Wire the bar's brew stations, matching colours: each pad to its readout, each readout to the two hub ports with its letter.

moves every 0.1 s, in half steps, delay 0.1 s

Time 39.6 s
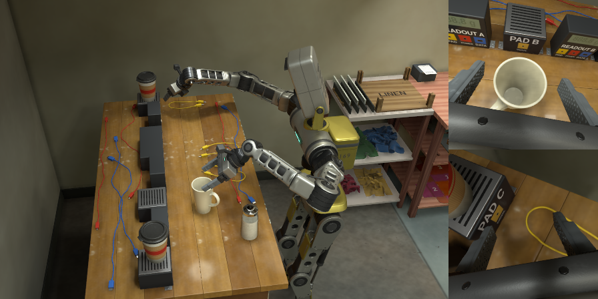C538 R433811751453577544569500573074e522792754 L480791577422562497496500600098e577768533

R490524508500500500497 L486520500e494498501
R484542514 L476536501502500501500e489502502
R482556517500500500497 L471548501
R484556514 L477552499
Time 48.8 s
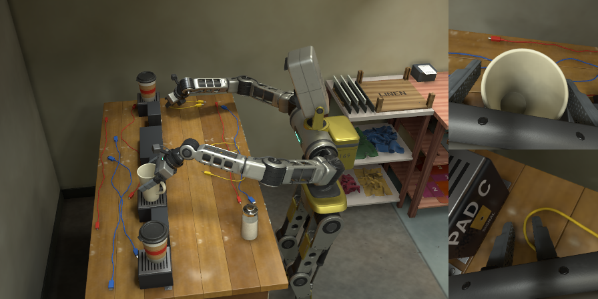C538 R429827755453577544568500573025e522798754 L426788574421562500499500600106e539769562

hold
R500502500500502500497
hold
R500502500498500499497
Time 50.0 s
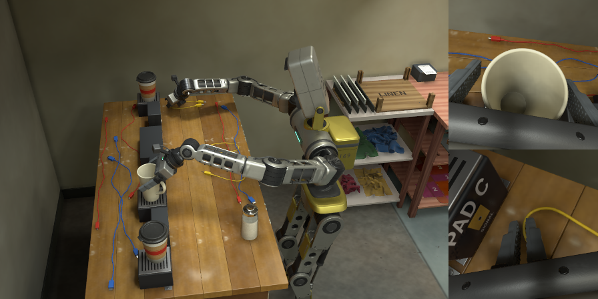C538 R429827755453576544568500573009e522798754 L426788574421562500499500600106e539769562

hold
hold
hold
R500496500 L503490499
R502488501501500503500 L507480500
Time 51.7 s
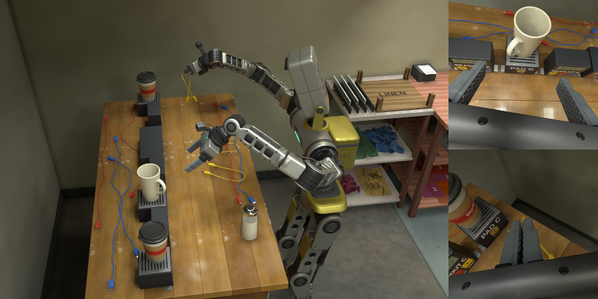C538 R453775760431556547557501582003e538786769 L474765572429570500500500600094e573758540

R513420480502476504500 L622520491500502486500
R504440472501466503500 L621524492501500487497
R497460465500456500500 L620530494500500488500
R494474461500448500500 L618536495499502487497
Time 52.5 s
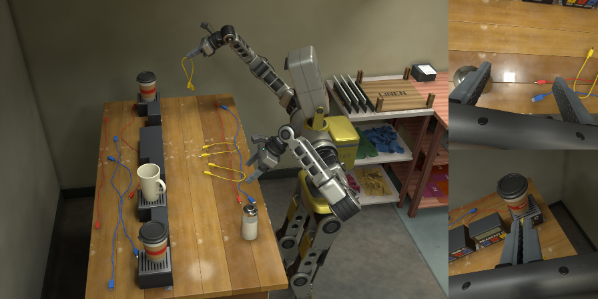C538 R455756747415553498499501600003e541783771 L523778569441581501502500600082e598777527

R499536483501480498500 L515516498
R503554481501490498500 L503504499499500497497
R505572470499496497500
R506582457500496493500 L499500502500502500497
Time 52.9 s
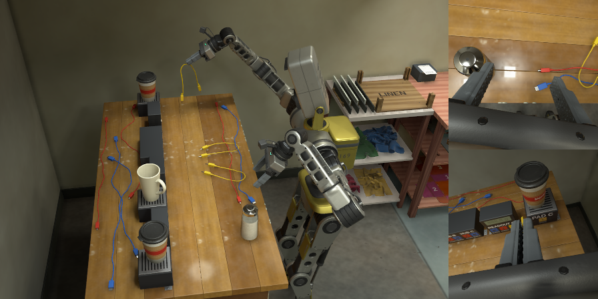C538 R455765743417554487485500599003e546789774 L526781569443582501502500600076e598778527

R509586442502496489500 L500502500
R510586428503494488500 L501502498500500500497
R511586419503490485500
R512582415504488483500 L500498500500500500497
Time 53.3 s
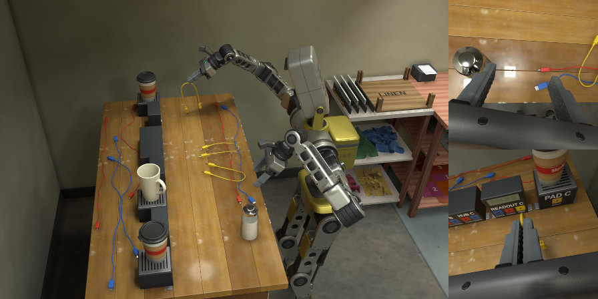C538 R457784729422560485481500598003e546792774 L526781569443582501502500600070e599779526

R513582413504486483500
R513580413504484483500e470504481 L500500500500500500497
R512578418504484483500
R512572422505486484500 L500500500500500500497
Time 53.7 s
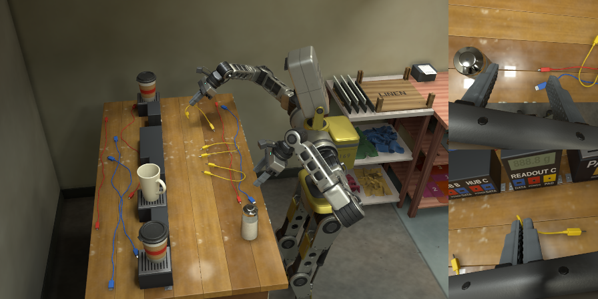C538 R460803710432570479470500596003e539794771 L526781569443582501502500600064e598779527

R510568428505486484500
R508560439504486486500 L498500499500500500497
R508550450504488491500
R507540459503492492500 L500500500500500500497
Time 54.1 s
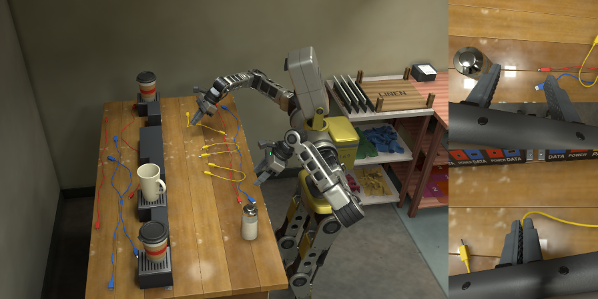C538 R462818694443578475460500592003e532797765 L526781569443582501502500600058e598779527

R505530470502494494500
R502522478503494495500 L500500500500500500497
R501514487
R503508492 L500500500500500500497
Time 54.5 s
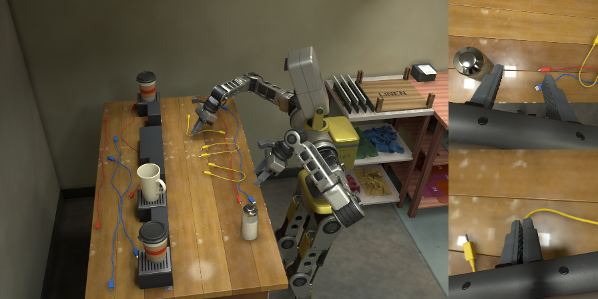C538 R463823689447581474456500590003e529798762 L526781569443582501502500600052e598779527

hold
L500500500500500500497
R498500499
L500500500500500500497
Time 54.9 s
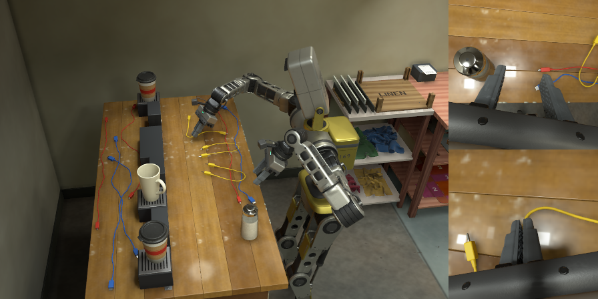C538 R463824688447581474456500590003e528798762 L526781569443582501502500600046e598779527

hold
L500500500500500500497
hold
L500500500500500500497
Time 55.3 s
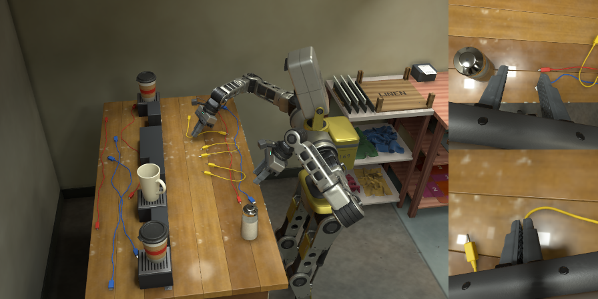C538 R463824688447581474456500590003e528798762 L526781569443582501502500600040e598779527

hold
L500500500500500500497
hold
L500500500500500500497
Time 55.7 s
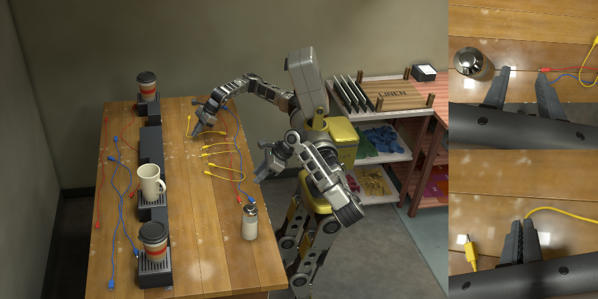C538 R463824688447581474456500590003e528798762 L526781569443582501502500600034e598779527

hold
R502500501500500500523 L500500500500500500497
hold
R500500500
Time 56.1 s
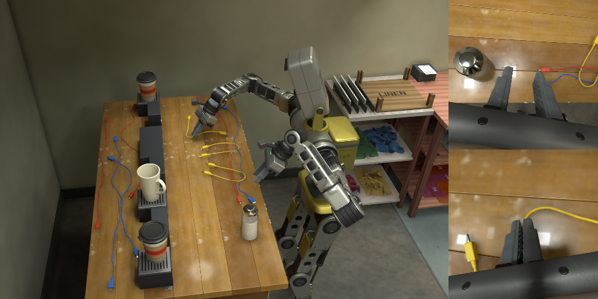C538 R463824688447581474456500590024e529798762 L526781569443582501502500600028e598779527

hold
L501500503
R500490500 L496502514
R502478501 L488508530501504503497
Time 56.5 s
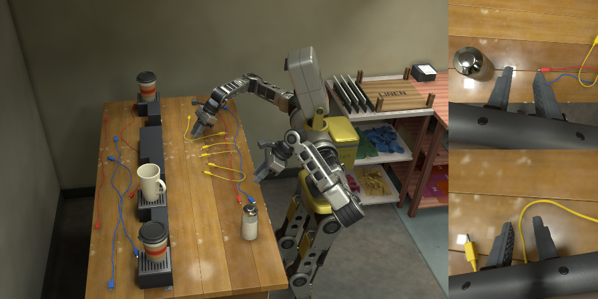C538 R463823688447581474456500590026e528798762 L526781570443582501502500600028e598778527

R507454504500506500500 L474518555500506504500
R515430507500518500500 L464526579501510506500
R531412515501534498500 L458534594501512506500
R544402524501548498500 L458542599500512507500
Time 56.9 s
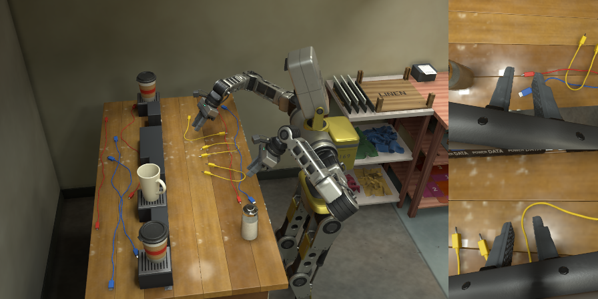C538 R467809690444581482469500595026e527792760 L518787586440580505509500600025e590771529

R551396532501556498500e490436479 L457546601502512508500
R554394542500562500500e501416479 L456548602502512508500
R549400553500564500500e520402487 L456550602502512508500
R540412564501564498503e535404494 L457554603502514508500
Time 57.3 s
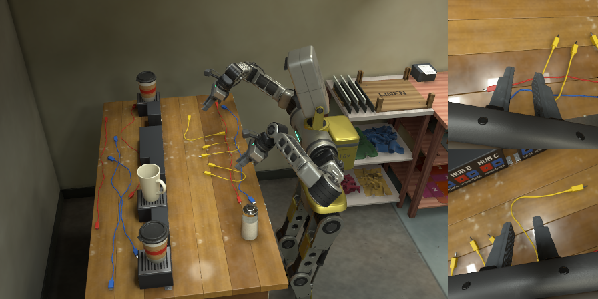C538 R479783701443581511520500598028e528775756 L507799611436576512519501598025e575761537

R517448570499564497500e537426498 L457554601505514508500
R490492572501562498500e529452499 L456556598505512508500
R461538561501560498500e514468493 L460554588503512507500
R445574545500560500500e499474480 L466550578501510506500
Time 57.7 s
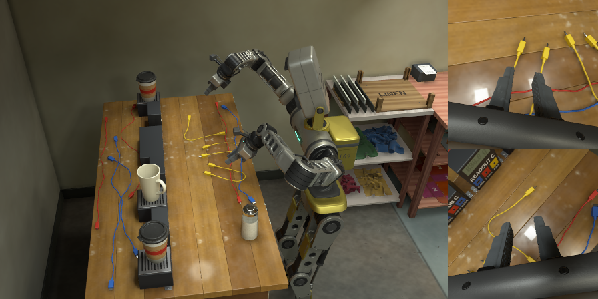C538 R475785715456582536563500578029e534763755 L499811631434573519528500596025e557758551

R438596529500562500500e483474460 L474538555501508506500
R438602519500562500500e462488445 L484526532
R443602511500558500500e446512439 L491512513501502503500
R447598504500554500500e439534439 L497504505502502501500
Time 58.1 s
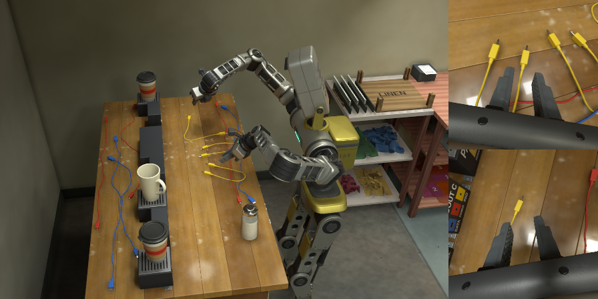C538 R464804719474582551589500546029e526761745 L496816637433571521531501595025e549759558

R460576500500542500500e451534450
R475550498500526500500
R489526498500512500500
R497510498
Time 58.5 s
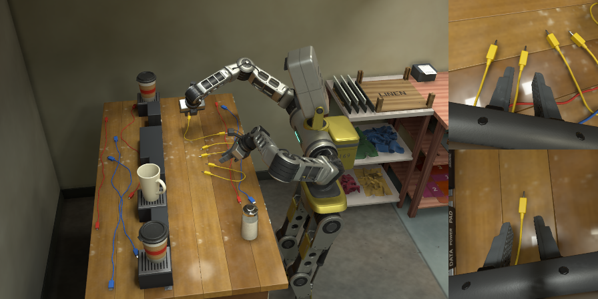C538 R458816719487582556597499524029e519766737 L496816638433571522531500595025e549759557

hold
hold
R497508508499500502500 L491508503
R497518519 L477520507
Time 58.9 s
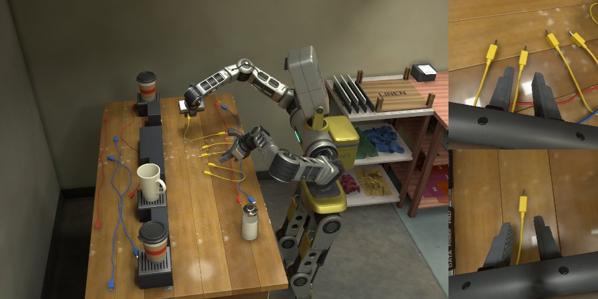C538 R457817720486582556597500524029e519767737 L495816638433571522531500595025e548759558

R493534533500502500500 L461532513500502500500
R490542541500502500500 L454540516
R492540538500502500500 L461542513
R495534526 L472536510
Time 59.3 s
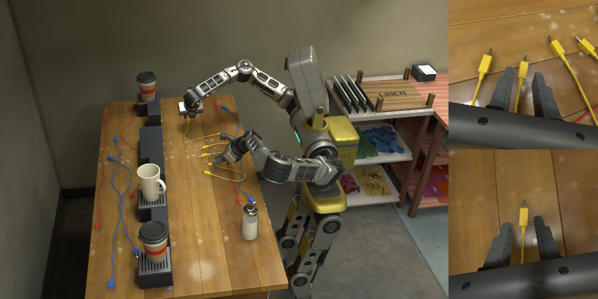C538 R456825728487582556597500523029e519770741 L486824641433571523532500595025e542765561

R497522512 L485524505
R498512503 L494512501
R499506502 L497506501
hold
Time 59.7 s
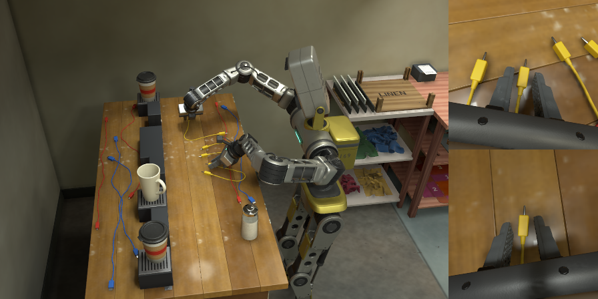C538 R455827729486582556597500523029e519772742 L485827641433570523532500595025e540767563

R499506502500500500471 L497506501498500499475
hold
L497506498
hold
R497508501498500499500
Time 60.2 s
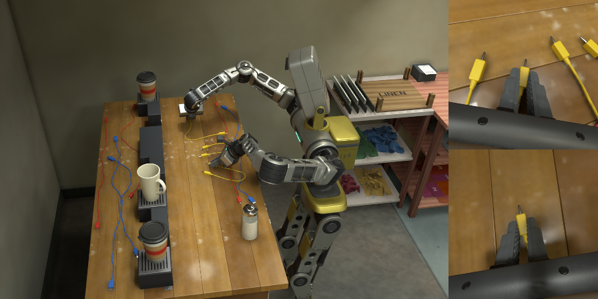C538 R456827729487582556597500523011e519772742 L485827642433570523532500595011e540767563

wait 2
R497498501 L497500498
R497488501498498499500 L498490496
R495472504500492500500 L499470494500498500500
R495462508500482500500 L504448493500496500500e519468496
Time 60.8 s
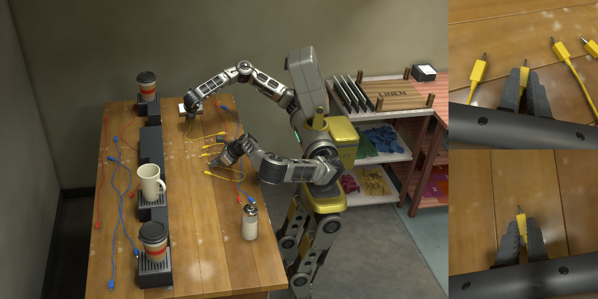C538 R455826730486582555597500524011e520771743 L484826641433571522532500595011e541766562

R486464517500466500500 L505430489500494500500e527458498
R476474527501452503500 L503416485500492500500
R470482533501444503500 L502408478500488500500
R470486533500440500500 L505404474500488500500
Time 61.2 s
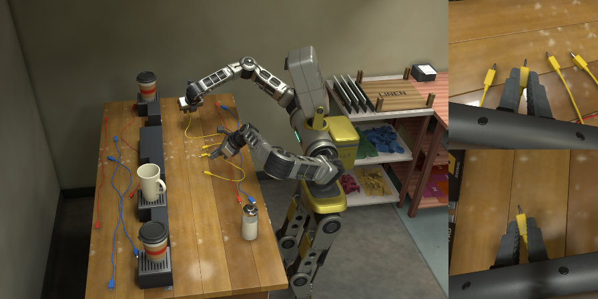C538 R451819734470582549586501551011e526770752 L485809638432571519527500596011e547757561

R468488534500438500500 L508406472499490502500
R468490534502436501500e540516549 L511410472499492502500e538468489
R470492533502436501500e538518544 L515416474500494500500e538472489
R470492533502436501500e535522539 L517420473e535482487
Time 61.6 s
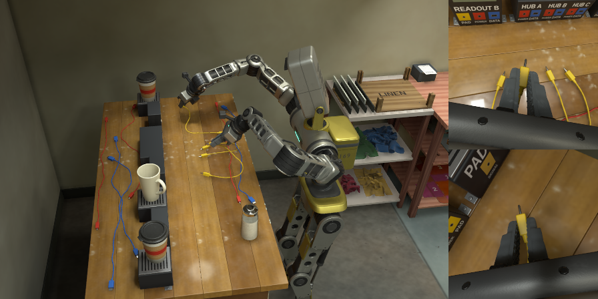C538 R444816741451581531553500585011e534773762 L487789632430570514520501598011e555750558

R471494534499436502500 L517422473e530486486
R472496532499436502500 L517424473e529486488
R472504529502442501500 L518424476
R470512524502452501500 L516424475
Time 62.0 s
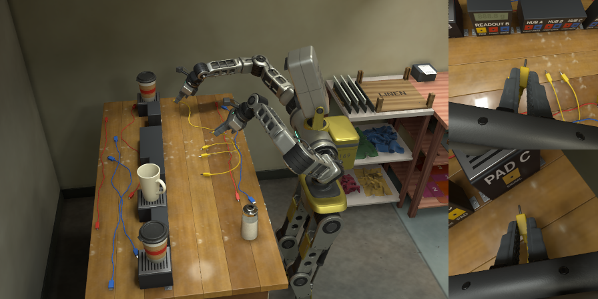C538 R438815749442581504508501600011e539779767 L491771626430570513519500598011e562747556

R471518512502468501500 L512426477
R472522503502482501500 L510428480
R479520499 L509428487
R488512500 L506428487
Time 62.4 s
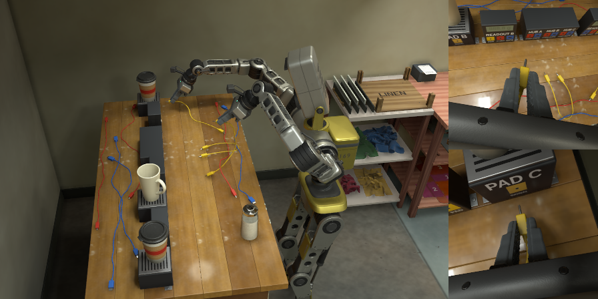C538 R431820751442581492487500599011e535781765 L494753621430571513519500598011e565744557

R494504498 L505430489
L505432489
L504440491
L503452492e509482520
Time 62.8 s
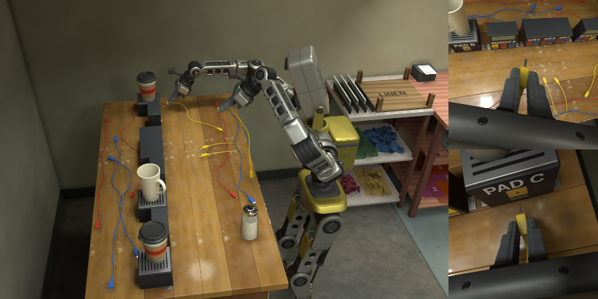C538 R431820751441581492487500599011e534781765 L495740619430571513519500598011e566740562

L500466496
L502478497
L501492498
hold
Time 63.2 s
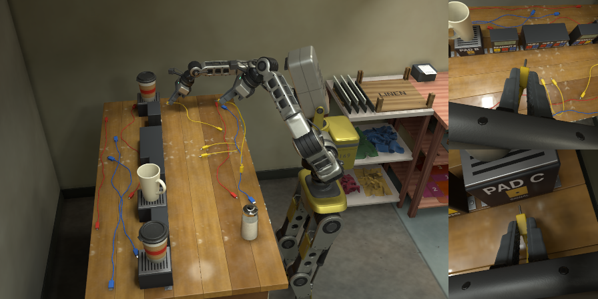C538 R431820751441581492487500599011e534781765 L496733618430570513519500598011e567738564

hold
L500500500
hold
hold
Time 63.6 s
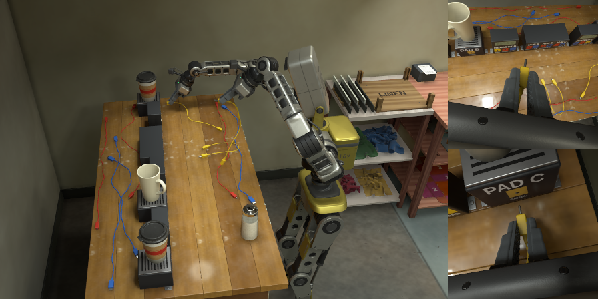C538 R431820751441581492487500599011e534781765 L496733618430570513519500598011e567738564

hold
hold
hold
hold
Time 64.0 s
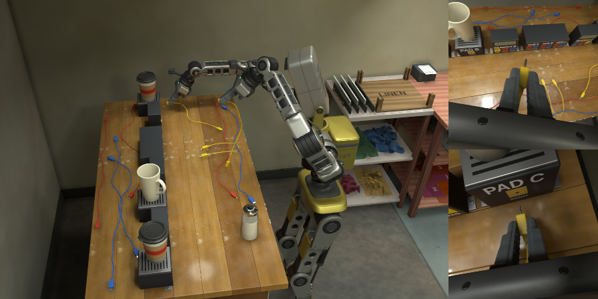C538 R431820751441581492487500599011e534781765 L496733618430570513519500598011e567738564

hold
hold
hold
hold
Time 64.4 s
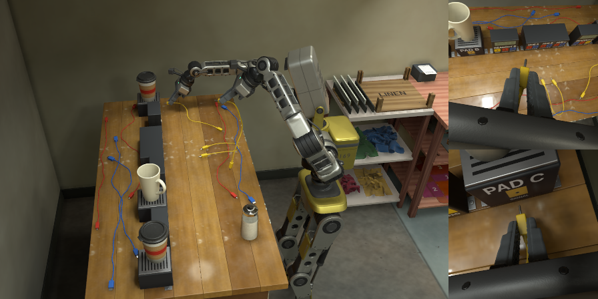C538 R431820751441581492487500599011e534781765 L496733618430570513519500598011e567738564

hold
hold
hold
hold
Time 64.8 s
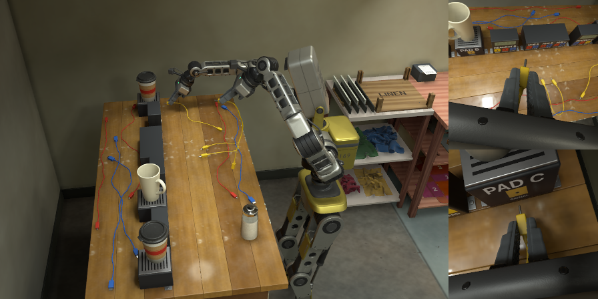C538 R431820751441581492487500599011e534781765 L496733618430570513519500598011e567738564

hold
hold
hold
hold
